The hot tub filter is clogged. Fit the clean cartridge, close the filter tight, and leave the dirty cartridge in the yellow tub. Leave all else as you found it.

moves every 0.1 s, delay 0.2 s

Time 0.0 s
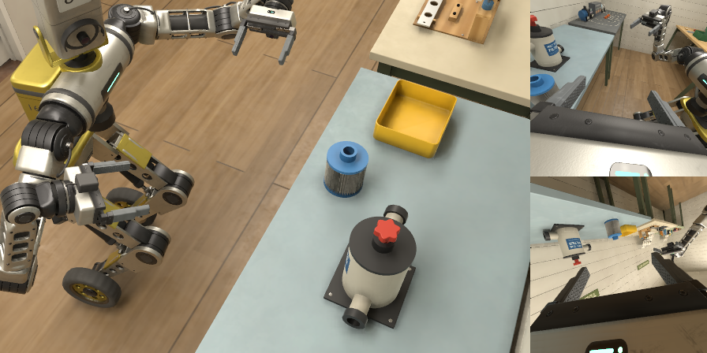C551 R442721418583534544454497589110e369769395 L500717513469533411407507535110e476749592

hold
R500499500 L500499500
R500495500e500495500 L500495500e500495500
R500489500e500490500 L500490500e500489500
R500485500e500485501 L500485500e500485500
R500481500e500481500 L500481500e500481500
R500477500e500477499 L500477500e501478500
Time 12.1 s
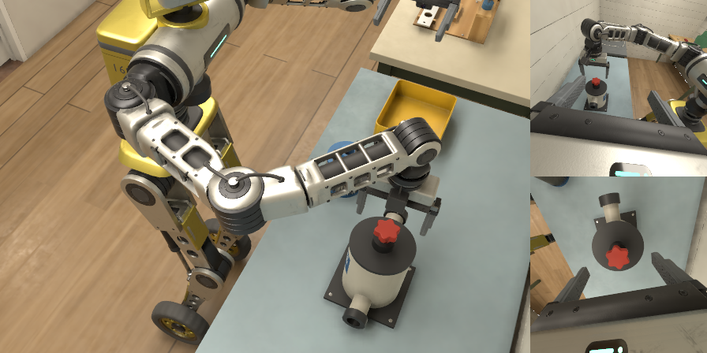C551 R564715395500600500592500461110e496672374 L571660465456533416413507548110e558693546

R498525499500504500468
R498531499500504500500
R499528500500502500500
R499519500
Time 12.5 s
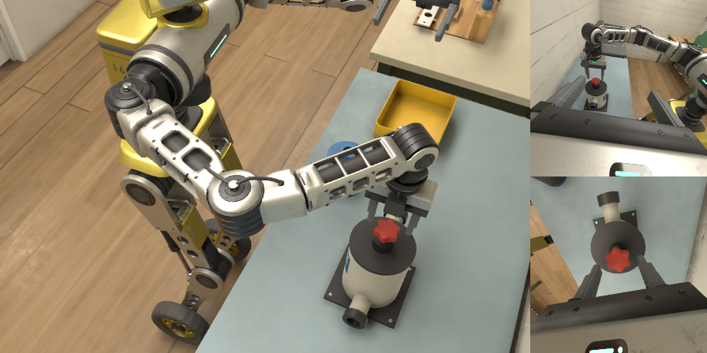C551 R564722394500600500591500458063e496676373 L571660465456533416413507548110e558693546

R500508500
hold
hold
R500500500500501500460
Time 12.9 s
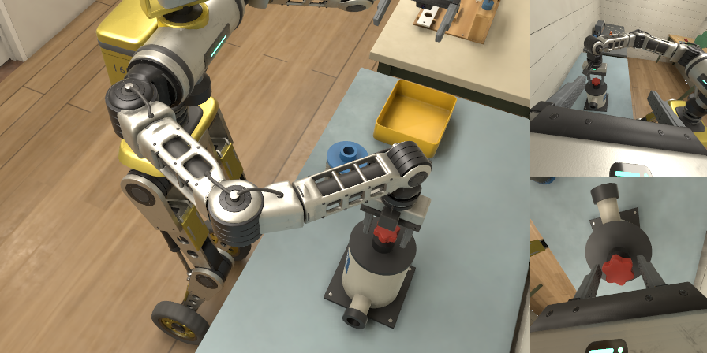C551 R564729394500600500590500457063e495678373 L571660465456533416413507548110e558693546

R500500500500501500460
R500500500500500500460
R500500500500500500490
R500500500500500500490
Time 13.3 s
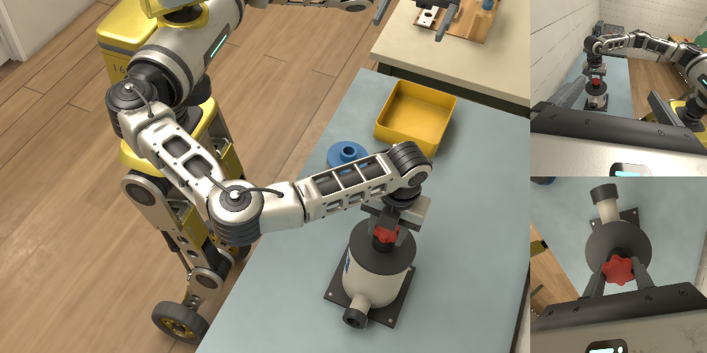C551 R564729394500600500590500456044e495678373 L571660465456533416413507548110e558693546

R500500500500500500490
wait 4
R500500500500478500500
R500500500500456500500
R500500500500449500500
R500500500500448500500
R499500500500448500500
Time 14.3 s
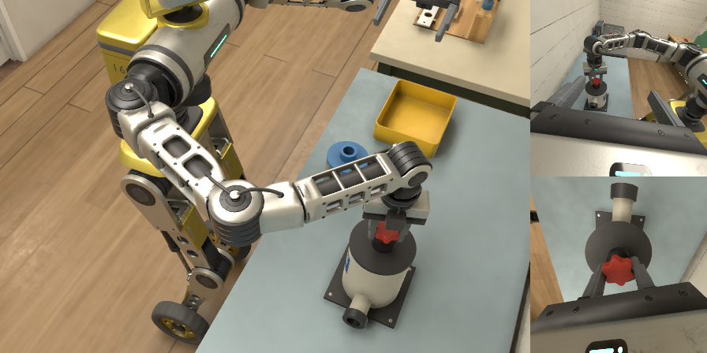C551 R564729394500600500600500507044e495678373 L571660465456533416413507548110e558693546

R499500500500448500500
R499500500500448500500
R499500500500448500500
R499500500500448500500
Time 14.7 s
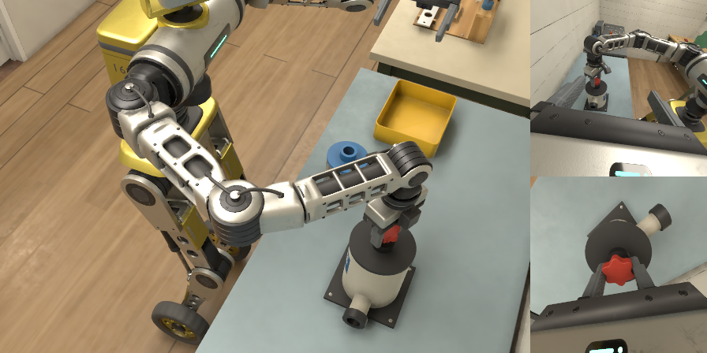C551 R564729394500600500565500576044e495678373 L571660465456533416413507548110e558693546

R499500500499448500500
R499500499499448500500
R499500499499448500500
R499500499499448500500
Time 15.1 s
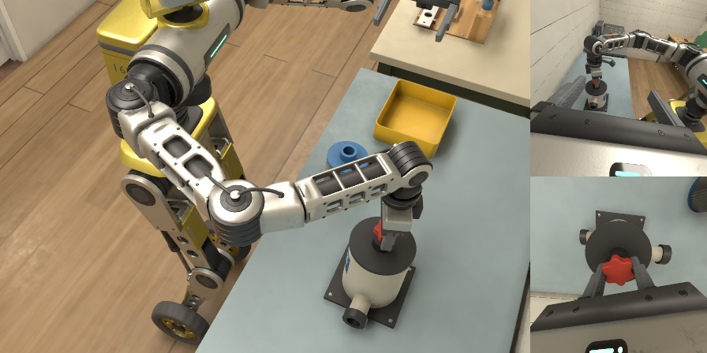C551 R564729395500600500491500600044e495678373 L571660465456533416413507548110e558693546

R499500499499448500500
R499500499499448500500
R499500499499449500500
R499500499499449499500
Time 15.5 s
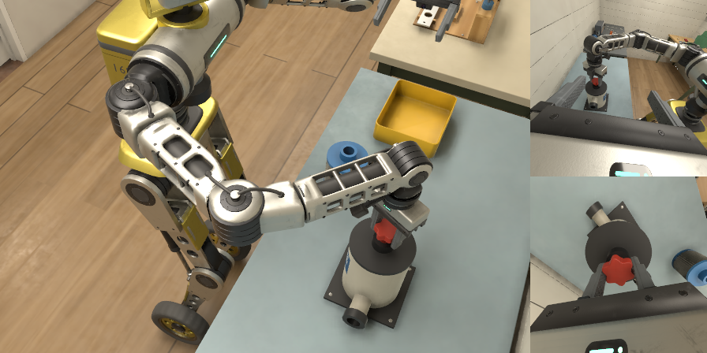C551 R564729395500600500423500564044e495678373 L571660465456533416413507548110e558693546

R499500498499448499500
R500500498499448499500
R500500498499448499500
R500500498499448499500
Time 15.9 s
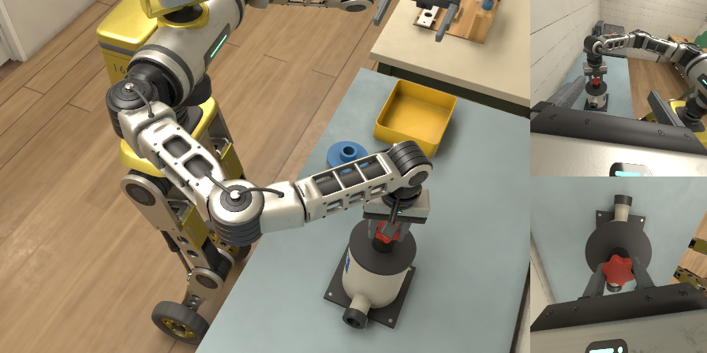C551 R564729395500600500400500490044e495678373 L571660465456533416413507548110e558693546

R500500498500448499500
R500500498500448499500
R500500498500449499500e499497498
R500500499500449499500
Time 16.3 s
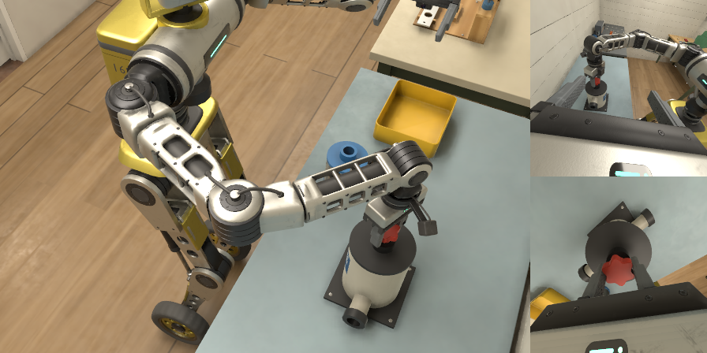C551 R564729395500600500437500422044e495678373 L571660465456533416413507548110e558693546

R500500499500452499500
R500500499500470499500
R500500499500489499500
hold
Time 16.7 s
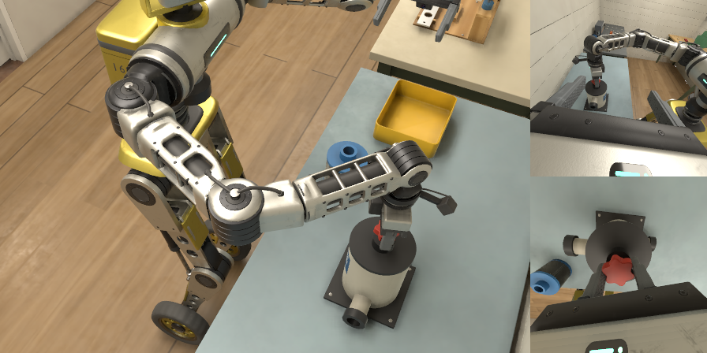C551 R564729395500600500496500400044e495677373 L571660465456533416413507548110e558693546

hold
R501500499500501499519
hold
hold
